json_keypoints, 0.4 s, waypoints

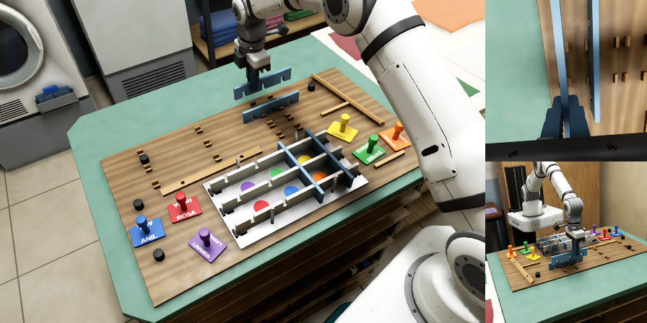R 729 -148 93, 1 -1 -100, -98 21 -1, 7. Base. Camera 119 373 719, 51 -39 -77, -65 -76 -5
{"arm": {"points": [727.5, -147.1, 212.9, 741.9, -150.6, 93.1, 715.4, -144.9, 92.8]}, "base": [0.0, 0.0, 0.000]}

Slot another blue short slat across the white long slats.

{"arm": {"points": [674.1, -113.5, 259.4, 684.9, -113.1, 139.5, 664.9, -114.6, 139.3]}, "base": [0.1, 0.0, 0.000]}
